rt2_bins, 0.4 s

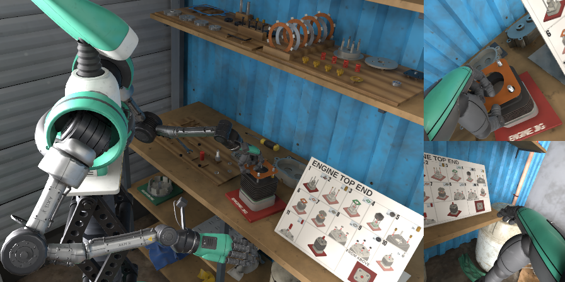R 383 -293 165, 51 29 -81, 84 -38 39, 96, tips 15 -21 118, 21 115 119, 4 116 120, -12 116 116, -28 111 97. L 523 98 158, 10 -10 -99, -91 -42 -5, 7, tips 17 -31 107, 18 -61 108, 6 -44 66, -10 -42 58, -22 -41 52. Base. Camera 184 -1098 1038, 13 84 -52, 99 -12 5

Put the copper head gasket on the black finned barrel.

0 128 128 128 128 128 128 1 128 128 128 128 128 128 128 128 128 128 128 128 128 128 128 128 129 127 128 128 128 228 127 131 130 127 122 130 128 128 128 128 128 128 128 128 128 128 128 128
